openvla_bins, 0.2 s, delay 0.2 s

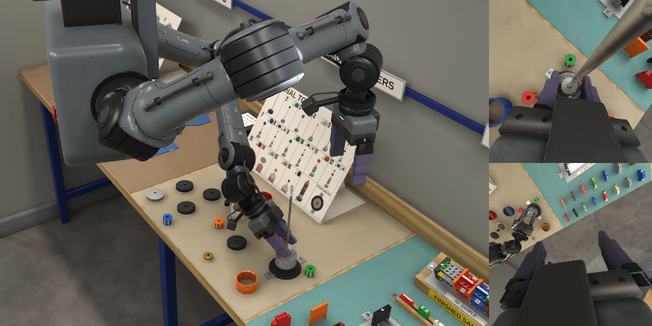R 202 2 1222, -3 83 55, 27 54 -80, 94. L 113 218 1631, 62 75 22, -34 51 -79, 40. Base. Camera 1160, 3 -83 -55

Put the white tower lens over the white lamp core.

128 128 128 128 128 128 255 112 124 133 128 128 128 196 128 128 128
